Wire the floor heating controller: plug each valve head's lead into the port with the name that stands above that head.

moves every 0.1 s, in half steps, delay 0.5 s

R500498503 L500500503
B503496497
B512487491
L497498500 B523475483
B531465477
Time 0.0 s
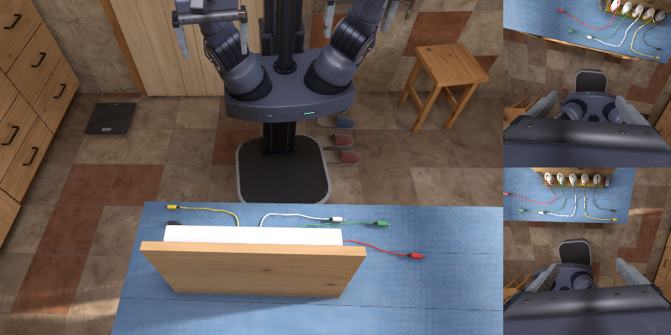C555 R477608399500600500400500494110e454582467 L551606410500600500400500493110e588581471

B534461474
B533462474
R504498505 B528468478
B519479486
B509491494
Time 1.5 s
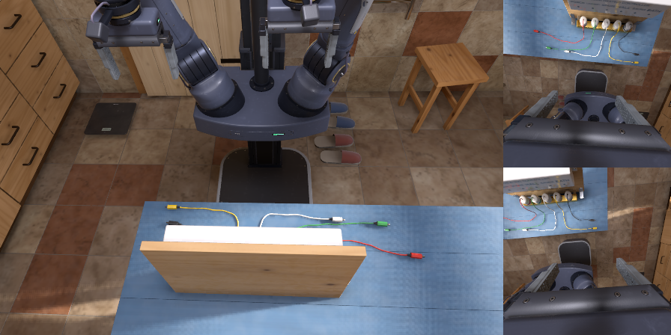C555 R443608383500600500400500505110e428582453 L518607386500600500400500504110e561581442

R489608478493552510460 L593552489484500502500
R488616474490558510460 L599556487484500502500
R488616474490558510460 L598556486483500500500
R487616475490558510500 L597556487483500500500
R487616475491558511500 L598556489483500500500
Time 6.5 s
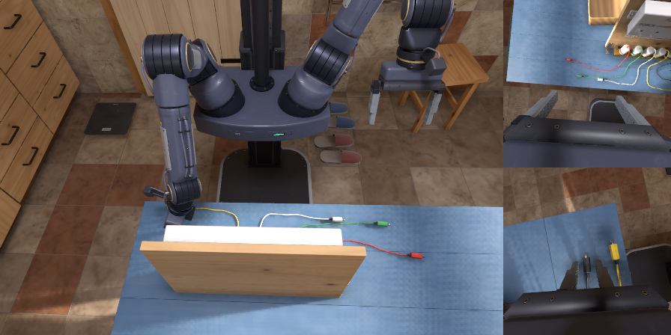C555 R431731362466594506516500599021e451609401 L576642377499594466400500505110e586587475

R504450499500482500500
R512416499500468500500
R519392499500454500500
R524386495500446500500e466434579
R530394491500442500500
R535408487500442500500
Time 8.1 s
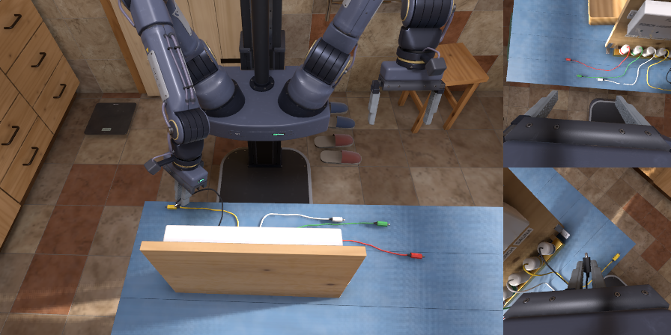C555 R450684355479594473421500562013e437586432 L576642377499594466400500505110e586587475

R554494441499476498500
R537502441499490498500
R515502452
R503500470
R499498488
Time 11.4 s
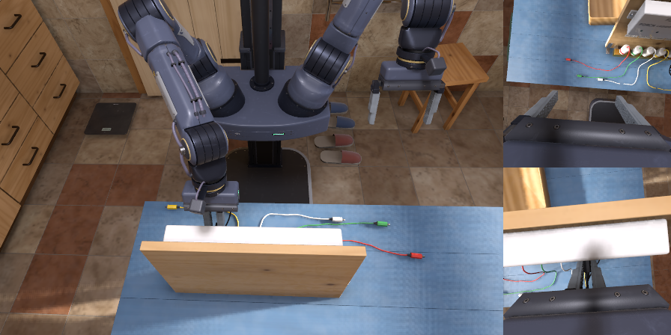C555 R473674328498594466400500505013e441595416 L576642377499594466400500505110e586587475

hold
hold
hold
hold
R497484512
R497456527500502500500
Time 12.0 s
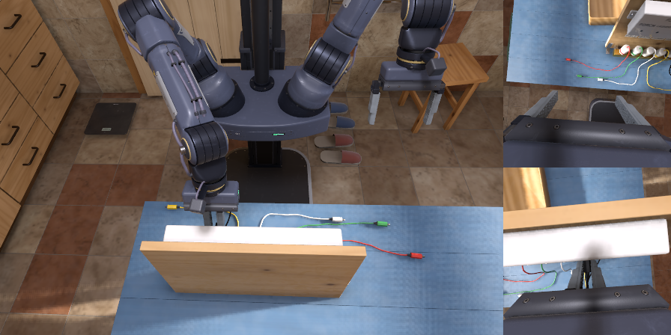C555 R473674328498594466400500505020e441596415 L576642377499594466400500505110e586587475

R486448552499514498500
R465464582500532500500
R446494596500546500500
R439518596500554500500
R435534594500558500500
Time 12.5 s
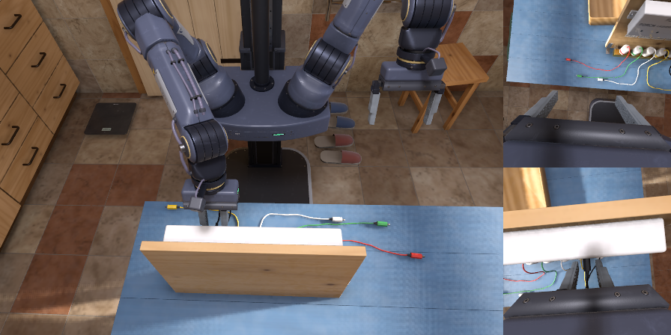C555 R472672329498594466400500505031e441595416 L576642377499594466400500505110e586587475

R435538591500560500500
R437542583500560500500
R438546575503560500500
R440552563503560500500
R441558552500562500500
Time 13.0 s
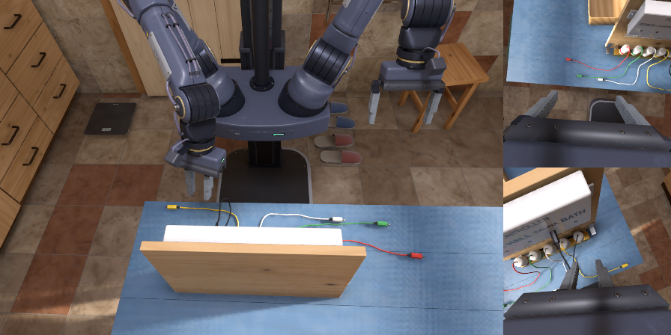C555 R459670354485594469411500546031e436584437 L576642377499594466400500505110e586587475

R445566537500560500500e506508471
R449578522500560500500
R453590510500556500500
R459602505500552500500
R468600503500540500500
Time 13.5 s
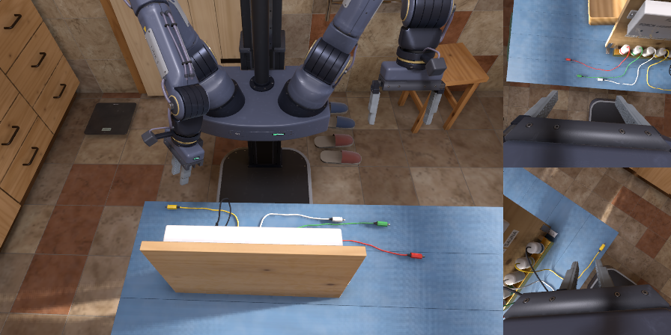C555 R442683372471594482449500586031e435583442 L576642377499594466400500505110e586587475

R482588503497526500500
R490572503497516500500
R497550502500508500500
R498532501500504500500
hold
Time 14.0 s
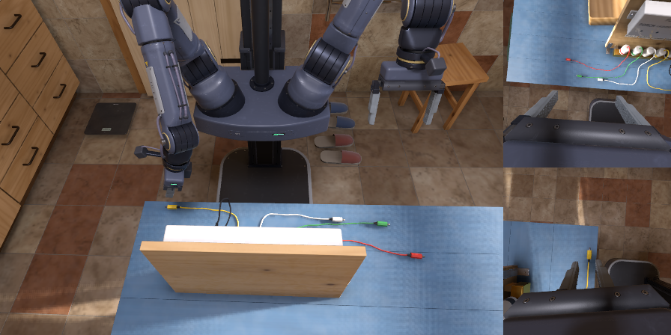C555 R432706375466594498493500600031e440589427 L576642377499594466400500505110e586587475

hold
R500498503
hold
hold
hold
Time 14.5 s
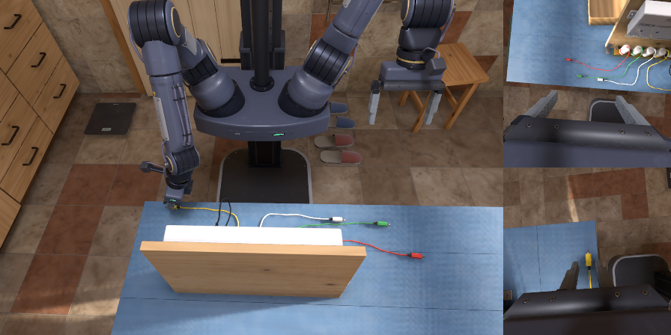C555 R429721375466594501505500600031e446597413 L576642377499594466400500505110e586587475

hold
R495522504
R492546506502500499500
R492548506
R495536504
R498518501
hold
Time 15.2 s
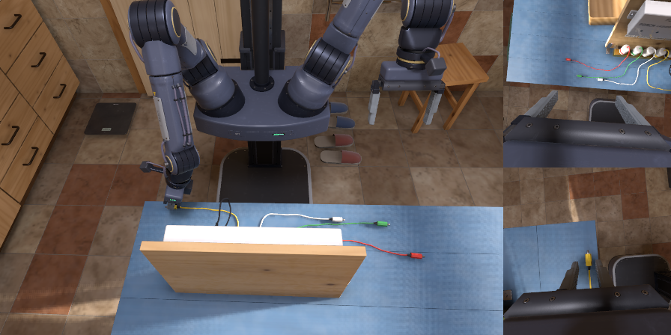C555 R429721375466594501504501600031e446597413 L576642377499594466400500505110e586587475

hold
hold
hold
R500500503500500500469
hold
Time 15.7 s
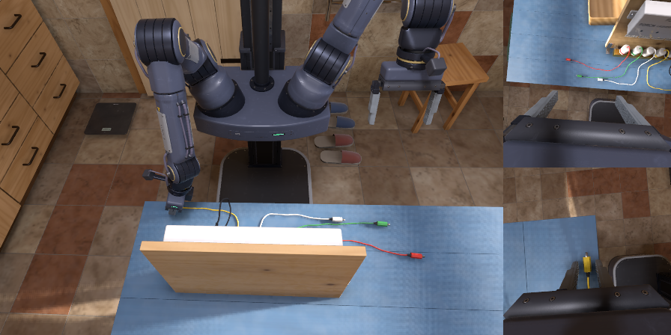C555 R428731376466594502504500600031e448604406 L576642377499594466400500505110e586587475

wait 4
R503482498500496500500
R508454494500488500500e482470533
R515424489500482500500e473454554
R517402485500476500500e470446568
R524392482500470500500e472448574
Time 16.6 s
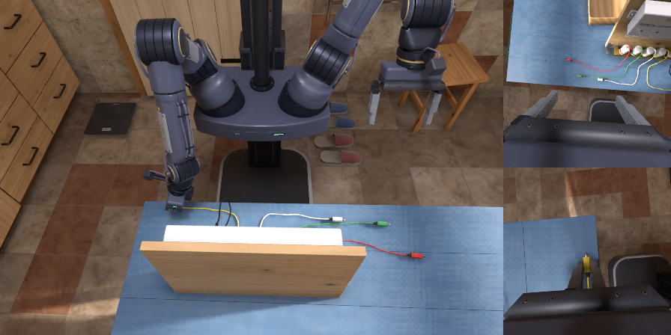C555 R428731376466594502504500600013e448604406 L576642377499594466400500505110e586587475

R533390481500466500500e474454573
R546394479500464500500
R561402478500460500500
R578416478500458500500
R594428479500456500500
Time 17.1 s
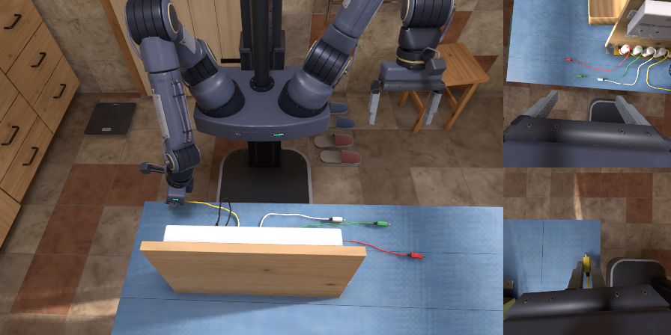C555 R432713373466594496488500599013e442592421 L576641377499594466400500505110e586587475

R604444479500454500500
R614458480500454500500
R616466483500454500500
R616470483499454498500
R616472483499456498500
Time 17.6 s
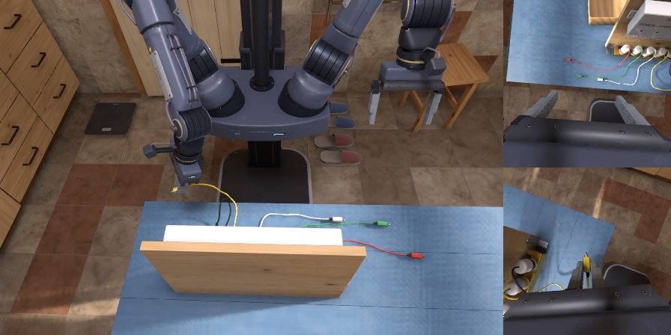C555 R448687367470594484453500588013e440585434 L576642377499594466400500505110e586587475

R616472483499456498500
R618472482500454500500
R617474477500456500500
R617478470499456498500
R613484462499458498500
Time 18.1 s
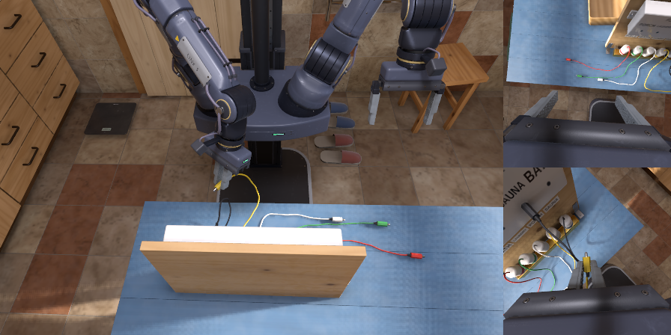C555 R479677361479594473420500560013e448586430 L576642377499594466400500505110e586587475

R602496451499466498500
R585512436499474498500
R563518427499482498500
R534518428499492498500e537560449
R517512438499496498500e526552457
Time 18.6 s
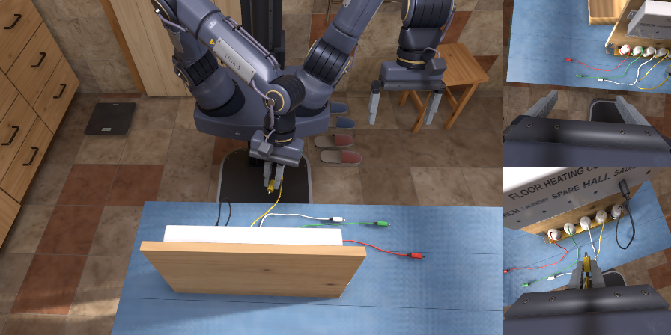C555 R511670354492594467403500523013e462592421 L576642377499594466400500505110e586587475

R503506453
R499500471
hold
hold
R497498502
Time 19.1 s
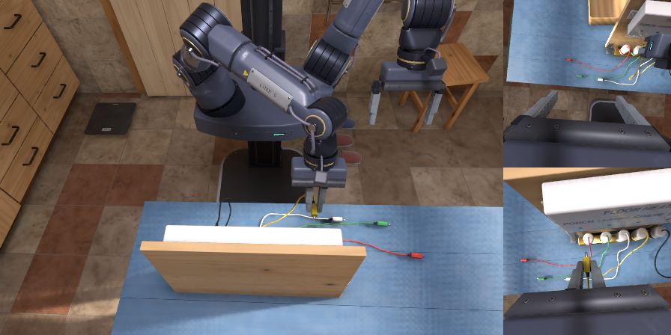C555 R530674337498594467400500505013e474607408 L577642377499594466400500505110e586587475

hold
hold
hold
hold
R496498495
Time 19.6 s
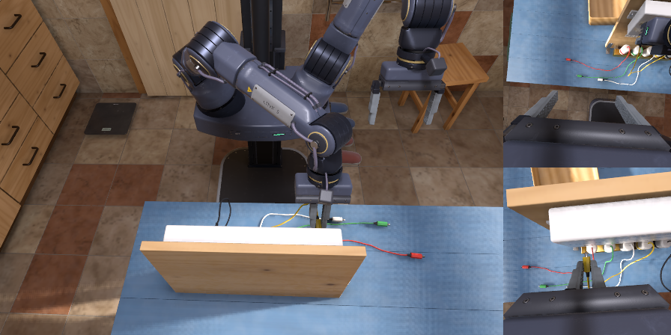C555 R530674331499594466400500505013e475609406 L576642377499594466400500505110e586587475

R495496489
R496498488
R497498490
R497498490
R497498490
R496498488
R497498485
R497498482
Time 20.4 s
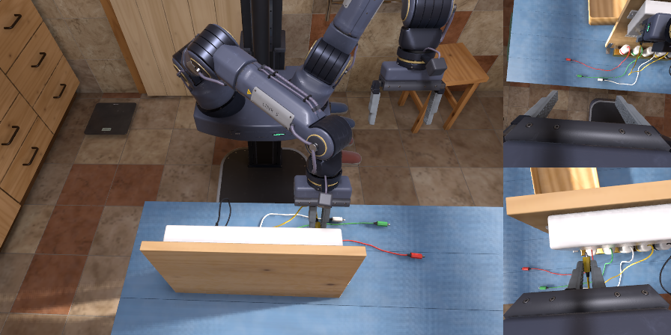C555 R530674329499594466400500505013e476611404 L576642377499594466400500505110e586587475

R496500481
R496500478
R496498481
R497498485
R496498491
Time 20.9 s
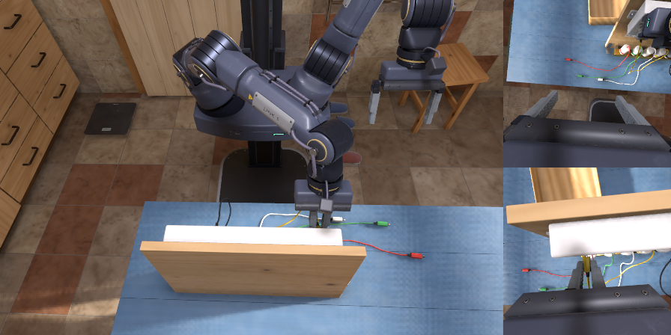C555 R529674327498595468400500505013e477614403 L576641377499594466400500505110e586587475

R498498497
R497498502
R497498502496500501500
hold
R497498502
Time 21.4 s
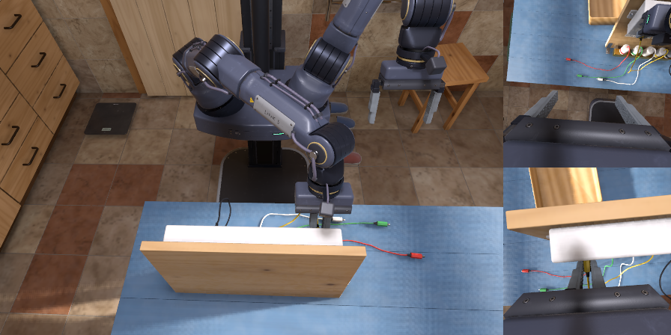C555 R529674326498595468400500505013e478615402 L576641378499594466400500505110e586587475

hold
R497498502500500500518 L498502501498496501460
L499520496498484501460
L503542490500470500460
L506562481500458500500
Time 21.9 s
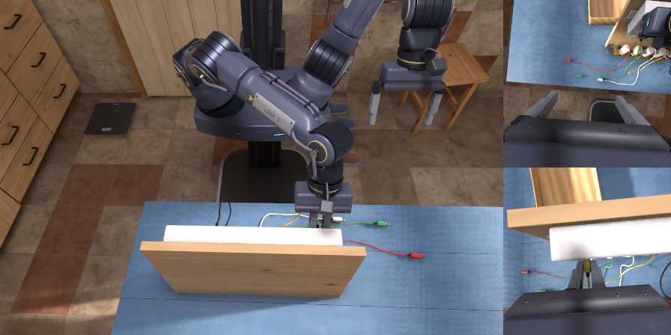C555 R529674326498594466400500505013e477613403 L577642377499594466400500505110e586587475

L508576477500448500460
L507584475500442500460
L507582475499442498460
L508584474499442498462
R499494506 L508582477498442501500
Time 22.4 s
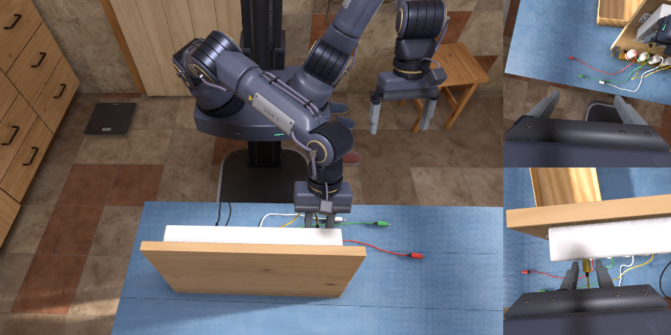C555 R529674326498594466400500505031e477613403 L578650374505594466401500484090e584586471

R497470517 L508584477498440501500
R488446531 L510586476499440498500e452508396
R461436545 L508586474499442498500e446516391
R434440555 L505592476498442501500
R409454556 L508602480498446501500
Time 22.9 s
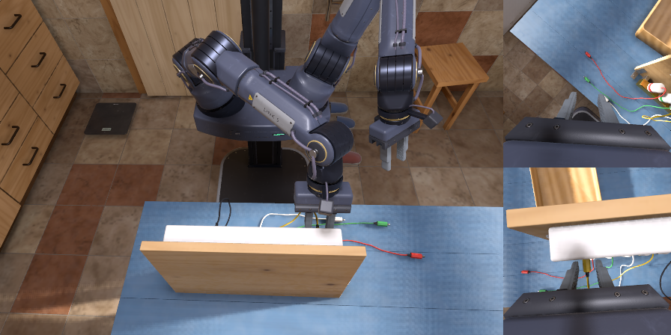C555 R529674326498594466400500505031e477613403 L580674367522594474423500436031e576583452

R397472555 L505606484498454501500
R389478555 L505596489499466498500
R387478555 L503582493499478498500
R390480552 L502558499498488501500
R391480554 L500540500498494501500
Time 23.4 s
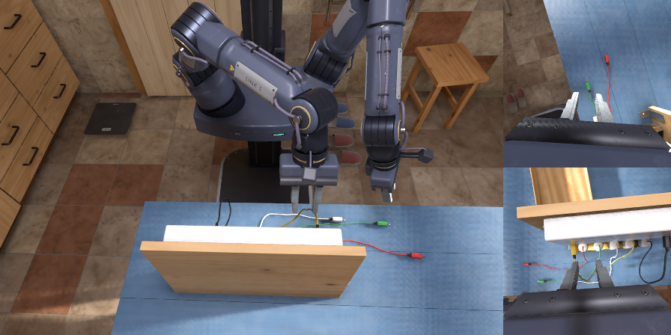C555 R517660337498594466400500504031e463598414 L583699360532594489468500405031e563589422

R394480555 L498518501
R388478554
R388478554
R393480553
R394480552
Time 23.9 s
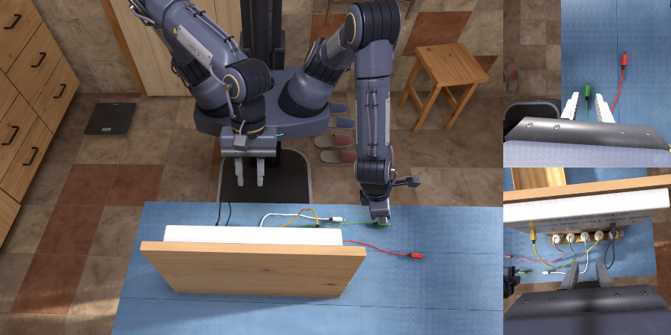C555 R490655350499594466400500504031e444588428 L584719358534594495487500401031e557599406

R393480553
R393480553
R393480553500502500500
R396480551
R398480549
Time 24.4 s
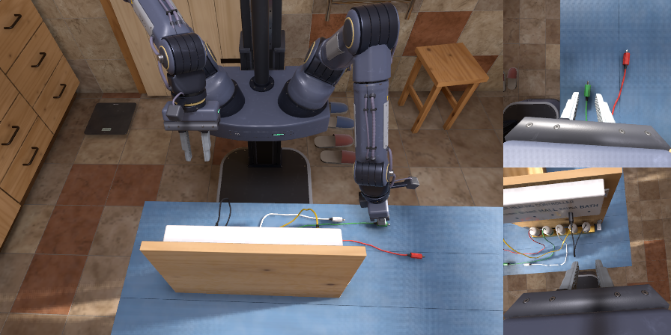C555 R458649365499594466400500504031e424583455 L584720358534594495487500401031e557601405

R413484543
R431488535
R447490526
R464492519
R481494511
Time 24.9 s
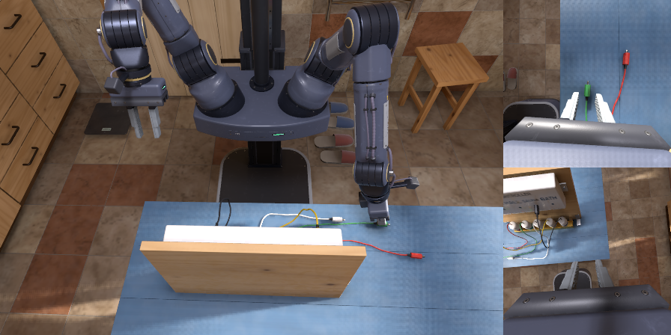C555 R429644379499594465400501505031e420584477 L584720358534594495487500401031e557601405

hold
hold
hold
hold
hold
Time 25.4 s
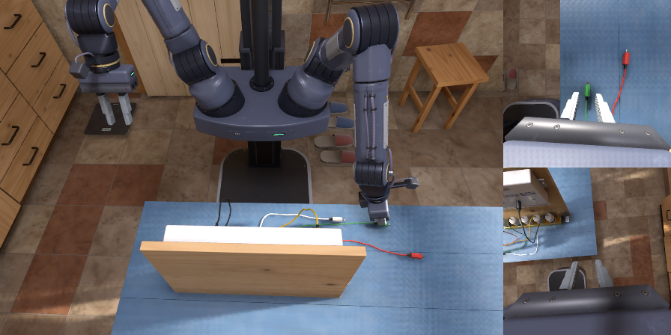C555 R416642385499594466400500505031e421585484 L584720358534594495487500401031e557601405

hold
hold
hold
L503500500
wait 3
L507524500
L516548498
L513550498502500499500
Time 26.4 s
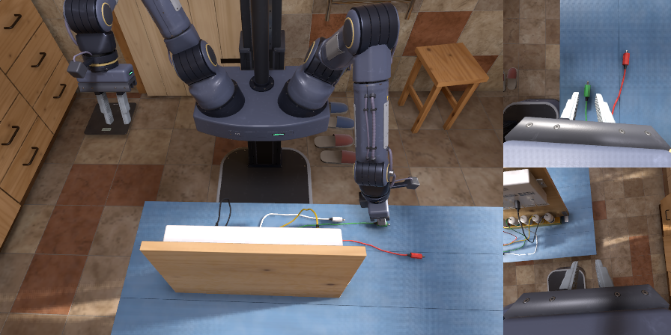C555 R416642385498594466400500505031e421585483 L584720358534594495487500401031e557601405

L506536501
L501518502
L501506502
hold
hold
L500498503
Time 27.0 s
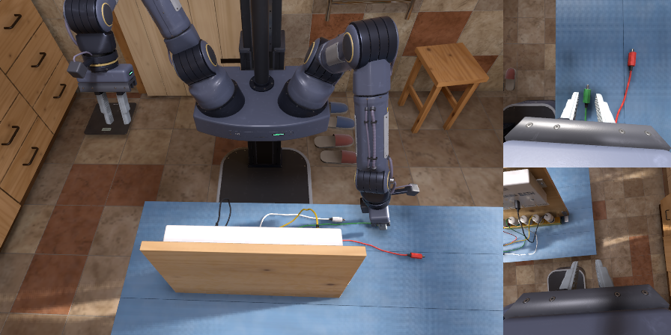C555 R416642385498594466400500505031e421585483 L586728357534594496487500401031e556606399

hold
hold
hold
L501498502500500500469
hold
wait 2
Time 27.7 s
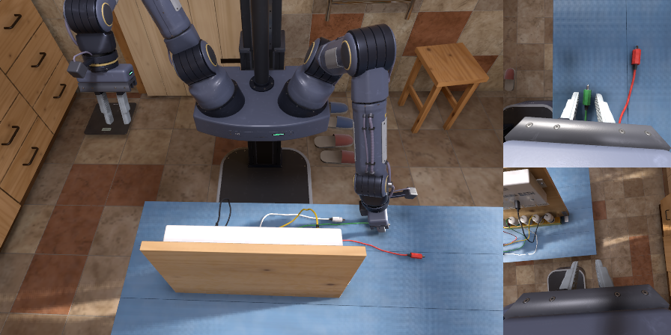C555 R416642385498594466400500505031e421585484 L586731357534594496487500401031e556608397

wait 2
L496482501500504500500
L490452500500512500500
L482422498498520501500
L474398499498524501500e524436574
L467386499500528500500
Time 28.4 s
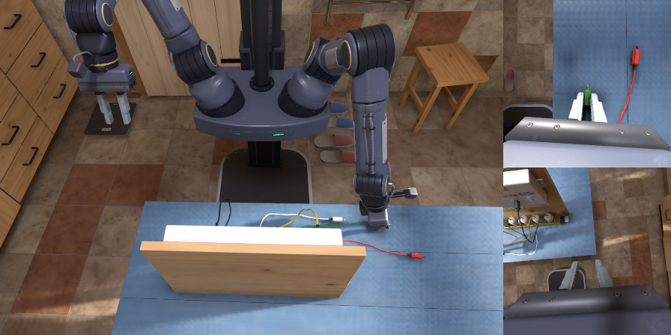C555 R416642385498594466400500505031e421585483 L586731357534594496487500401014e556608397

L459386498502532499500
L443394499502534499500
L424402501500538500500
L407418501500538500500
L397438501500538500500
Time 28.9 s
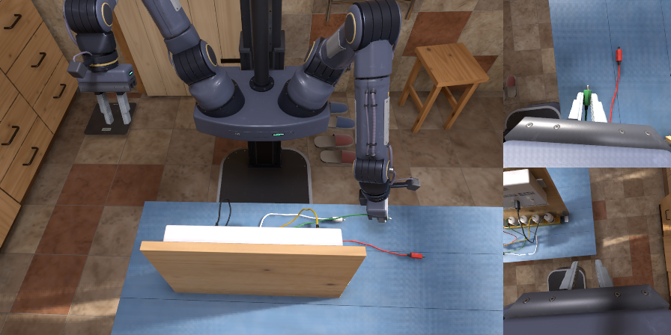C555 R416642385498594466400500505031e421585484 L582712357533594490471499404014e560594414

L384450500500538500500
L381464502500536500500
L381474502500536500500
L374476503500538500500
L376476503501536502500
